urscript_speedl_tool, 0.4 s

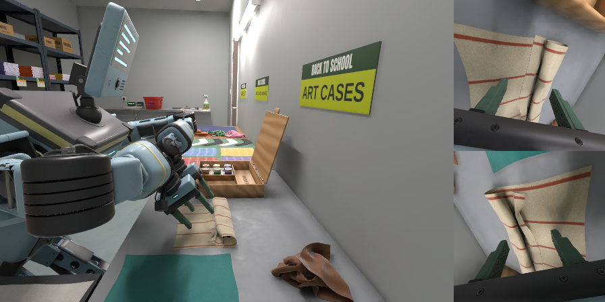R -75 350 624, 57 80 18, -80 59 -6, 70. L -81 351 731, 58 81 -6, 81 -58 6, 70. Base. Camera 398, 0 23 97, 100 -2 0

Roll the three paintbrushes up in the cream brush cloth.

speedl(in_tool([-0.001, -0.038, -0.009, -0.57, 0.01, 0.07]), a=5) # right
rq_move(93) # right
speedl(in_tool([-0.002, 0.036, -0.011, 0.57, -0.01, -0.07]), a=5) # left
rq_move(93) # left
set_base([0.000, 0.000, 0.000])
